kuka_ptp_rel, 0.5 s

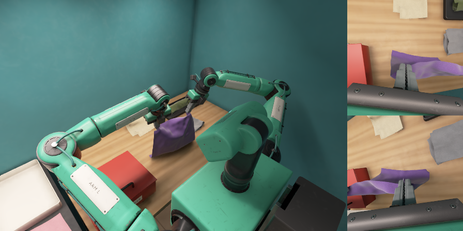R joints 124 70 -99 124 108 -81 61, 481 -282 230, 27 27 -93, -7 -95 -30, 2. L joints 109 14 -83 105 -85 86 -100, 497 -83 232, 27 -18 -95, -24 -96 12, 2. Torso joints 543. Base. Camera -63 374 841, 56 -56 -61, -69 -72 3

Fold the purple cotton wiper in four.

R: PTP_REL {A1 1.82, A2 -4.93, A3 4.25, A4 -6.93, A5 1.29, A6 -2.84, A7 -3.99}
R: GRIP(3.0)
L: PTP_REL {A1 3.66, A2 1.41, A3 3.14, A4 -3.41, A5 0.71, A6 1.87, A7 -2.06}
L: GRIP(2.9)
